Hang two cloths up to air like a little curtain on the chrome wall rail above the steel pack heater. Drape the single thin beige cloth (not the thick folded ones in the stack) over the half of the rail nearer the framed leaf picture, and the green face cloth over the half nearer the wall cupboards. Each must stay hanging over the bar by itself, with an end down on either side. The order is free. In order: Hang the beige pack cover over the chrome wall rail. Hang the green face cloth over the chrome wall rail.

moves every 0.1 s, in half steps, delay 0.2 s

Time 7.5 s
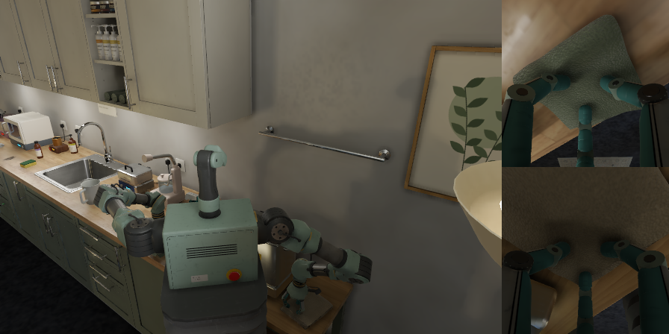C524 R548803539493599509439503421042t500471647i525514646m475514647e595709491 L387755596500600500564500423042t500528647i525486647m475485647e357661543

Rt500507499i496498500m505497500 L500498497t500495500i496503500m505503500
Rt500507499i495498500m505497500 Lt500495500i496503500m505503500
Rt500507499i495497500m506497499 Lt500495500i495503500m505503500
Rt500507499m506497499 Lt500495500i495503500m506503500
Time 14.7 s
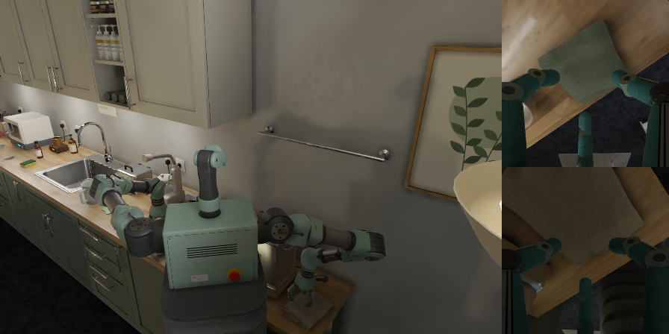C524 R554787534491599507455502411065t500460646i535520647m465521647e605689495 L389738597500600500564500423070t500543647i537479646m462478647e356650542

R487536506494522492500e466572484 L496538498
R490540503495518494500e467566486 L497538497
R493540501498512494500 L497538500
R496540501 L497540497
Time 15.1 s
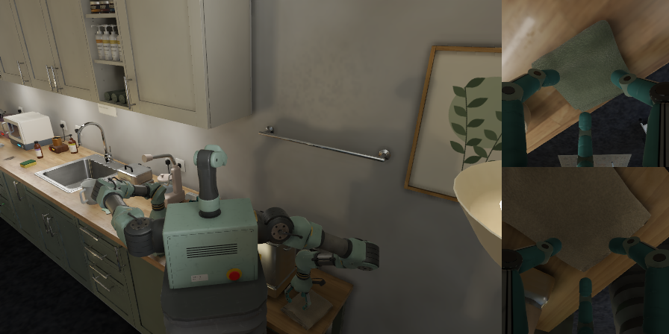C524 R552792536495600504445501416065t500460646i535520647m465521647e601699493 L389744597500600500564500423070t500543647i537479646m462478647e356654542

R497536500 L497538497
R499536498500502500500 L497536497
R499532498e484526493 L497532497
R497528497e484524493 L499528498
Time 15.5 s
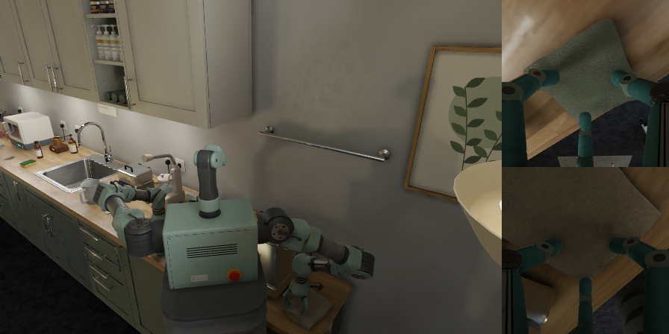C524 R551799536498600503440501420065t500460646i535520647m465521647e597706492 L388751597500600500564500423070t500543647i537479646m462478647e357659543

Re488518495 L499518498
L499510498i500499501
R500504497
Rt500503500i497499500m503498500 Lt500497500i497501501m503502500
